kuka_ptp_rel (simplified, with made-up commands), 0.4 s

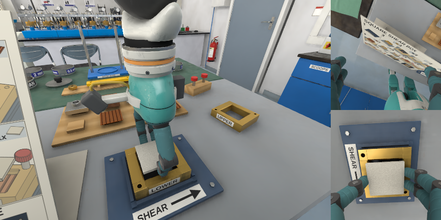R joints 85 65 -92 134 75 -71 113, 302 -174 59, 0 0 -100, 92 -39 0, 55, tips 0 -36 145, 12 36 147, -12 36 146. L joints 114 56 -67 70 -74 114 -46, 504 206 425, 0 0 -100, 0 -100 0, 126, tips 0 75 145, 12 -74 147, -12 -74 147. Torso joints 482. Base. Head -46 33. Camera 170 -64 258, 58 -60 -54, -72 -70 0

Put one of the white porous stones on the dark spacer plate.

R: PTP_REL {A1 -0.26, A2 -0.11, A3 -0.10, A4 0.66, A5 -0.61, A6 -0.11, A7 0.83}
R: GRIP(40.4)
L: PTP_REL {A1 0.01, A2 0.02, A3 0.01, A4 0.06, A5 0.01, A6 0.00, A7 0.04}
